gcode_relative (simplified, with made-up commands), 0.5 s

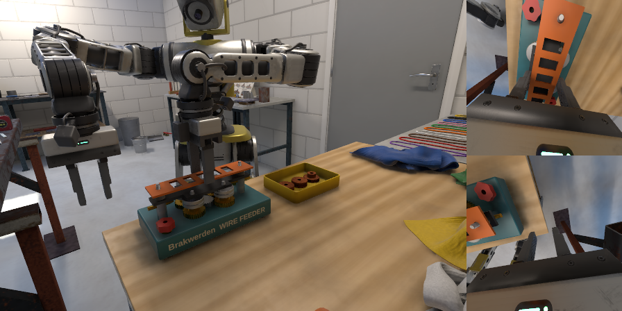R 557 -210 111, 0 0 -100, 51 -86 0, 33. L 499 -13 119, -1 0 -100, 86 51 0, 52. Base. Camera 1008 39 327, -95 3 -32, 5 100 -5

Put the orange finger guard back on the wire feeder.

T1 G91 G1 X0.0 Y0.0 Z0.0 A0.0 B0.0 C0.0 S47.6
T2 G91 G1 X0.1 Y0.3 Z-3.2 A-0.2 B-0.3 C0.0 S66.7
